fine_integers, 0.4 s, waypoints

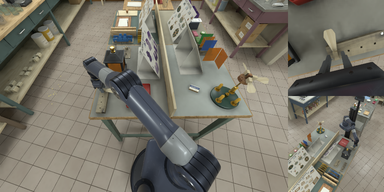R 428 558 917, -1 1 -100, -97 -22 0, 34. Base. Camera 9 170 1590, 53 11 -84, 21 -98 0
42829,55756,91653,-24553,19541,150,3393,0,0,0

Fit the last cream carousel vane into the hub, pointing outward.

42818,55838,90213,-24519,19583,115,3393,-1,12,-1
